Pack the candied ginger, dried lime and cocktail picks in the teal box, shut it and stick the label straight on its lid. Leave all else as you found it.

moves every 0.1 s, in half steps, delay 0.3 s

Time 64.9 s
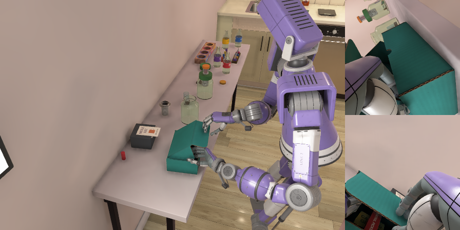C535 R541715527455589509413454517019t515530624i520563625m504566626r488564622e621717576 L516734502403518518482502402000t515458622i519446624m504444625r488439620e609703421

R493486500497500477500m500497499e459492473 Lt505490496i500510496m500501499
R491486502496500475500e458492469 L499504498t502497499i500503499
R490488503495500474500 L499500498t500501500i500499500m500499500r500499500
R491490502497500482500m500499500 L499496498t500501500i500499500m500499500r500498500
R497492500m499500500 L502492499t500502500i500498500m500498500r500497500
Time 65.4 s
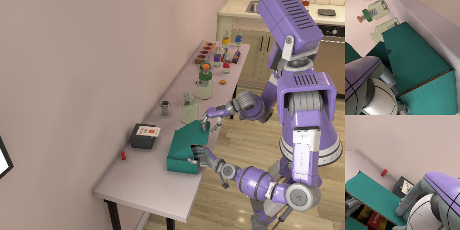C535 R540711527474596505405473518018t515530624i521563625m504563625r488564622e611716567 L516734502403518518482502402000t515458622i519446624m504444625r488439620e609703421

Rm499501500 L528490496t500503500i500498500m500497500r500497500
Rm500502500 L555486493t499503500i500498500
Rm500502501 L571488488r500501500
Rm500502501 L565488480r500503500
Rm500502501 L535490453t500501500i500499500m500498500
